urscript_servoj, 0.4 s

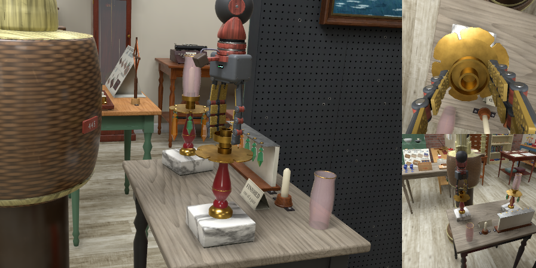R joints -17 16 50 95 -3 18 -31, 474 135 254, 1 -1 -100, -78 63 -2, 58. Torso joints 473. Base. Camera 683 -865 524, -25 93 -26, 96 27 6
servoj([-0.3004, 0.2803, 0.8753, 1.6558, -0.0470, 0.3200, -0.5452])
rq_move(144)
set_torso([0.473])
set_base([0.000, 0.000, 0.0000])

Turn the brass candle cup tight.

servoj([-0.2963, 0.2749, 0.8884, 1.6432, -0.0238, 0.3342, 0.2718])
rq_move(155)
set_base([0.000, 0.000, -0.0001])
